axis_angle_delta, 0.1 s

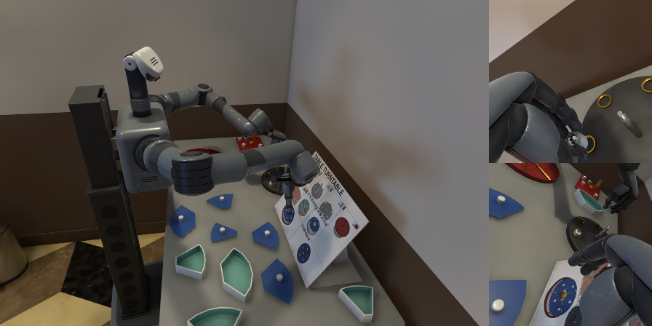R 492 -307 179, -1 -1 -100, 21 98 -1, 96, tips 17 -13 122, 29 106 123, 6 107 125, -18 107 121. L 633 94 136, 2 2 -100, -97 -23 -2, 14, tips 17 -28 124, 25 -59 125, 6 -59 124, -14 -43 56. Base. Camera 81 -1093 841, 27 82 -51, 95 -30 2

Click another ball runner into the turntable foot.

right position: 0.0 0.0 0.0; rotation: 0.98 0.08 -0.15 0.1; index: 0.0 0.0 0.0
left position: 0.5 -5.3 0.5; rotation: -0.06 0.01 -1.00 1.6; gripper: 0.0; thumb: 0.2 -1.3 -0.3; index: -0.1 0.8 -0.3; middle: 0.0 0.5 -0.1; ring: 0.0 0.0 0.0
base: 0.0 0.0 0.0
